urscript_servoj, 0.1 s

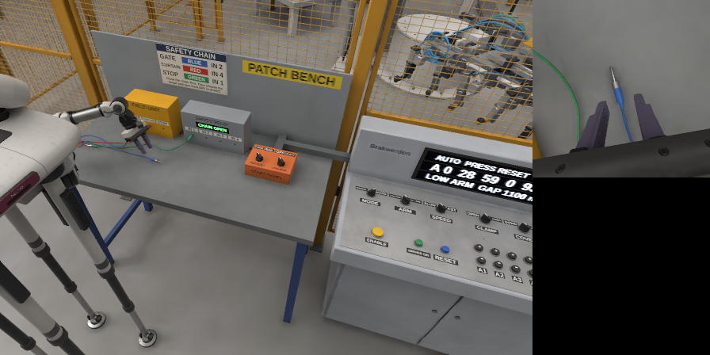R joints -61 85 78 123 -107 -83 36, 627 -87 975, -6 -41 -91, -99 14 0, 34. Torso joints 642. Base. Camera -384 -934 1994, 69 18 -70, 29 -96 4
servoj([-1.0642, 1.4830, 1.3634, 2.1488, -1.8623, -1.4440, 0.6205])
rq_move(175)
set_torso([0.642])
set_base([0.000, 0.000, 0.0000])

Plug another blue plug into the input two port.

servoj([-1.0507, 1.4721, 1.4087, 2.1496, -1.8162, -1.3982, 0.6034])
rq_move(140)
set_torso([0.639])
set_base([0.000, 0.000, -0.0002])
